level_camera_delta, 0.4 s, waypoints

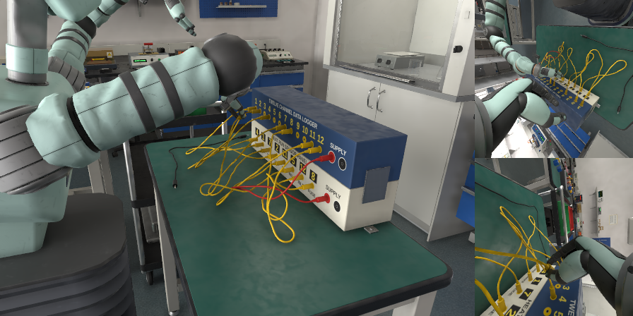R 4 278 957, 39 85 35, -61 -5 79, 0, tips 8 30 103, 16 48 105, 5 38 53. L -136 56 1102, 51 71 49, -32 -37 87, 8, tips 13 -25 105, 13 -54 105, 5 -36 63. Base. Camera 458, 0 39 92, 100 1 0

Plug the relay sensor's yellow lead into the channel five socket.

R536514516501530501499t506516495i501485494m500500500 L500500500500500500501t500499500i500500500m500500500 B500500500
